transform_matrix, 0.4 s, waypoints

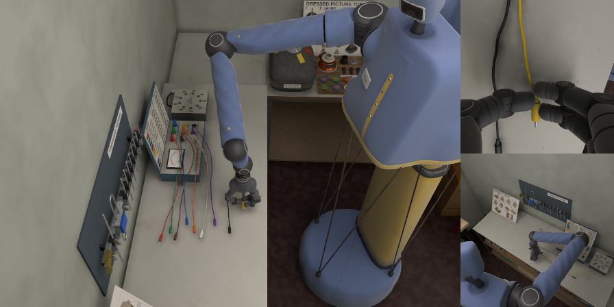R 607 -22 827, -1 0 -100, -98 20 1, 0, tips 0 -14 158, 15 4 160, -15 12 161. Base. Camera 898 1048 2503, -14 -62 -77, -97 24 -2
matrix: -0.203 -0.979 -0.007 0.607 -0.979 0.203 0.001 -0.022 0.000 0.007 -1.000 0.827; gripper: 0.000; thumb: 0.000 -0.014 0.158; index: 0.015 0.004 0.160; middle: -0.015 0.012 0.161
base: 0.000 0.000 0.000

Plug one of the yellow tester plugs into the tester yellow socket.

matrix: -0.209 -0.978 -0.006 0.607 -0.978 0.209 0.012 -0.021 -0.011 0.008 -1.000 0.863; thumb: 0.000 -0.005 0.153; index: 0.015 -0.003 0.155; middle: -0.015 0.003 0.157
base: 0.000 0.000 -0.001
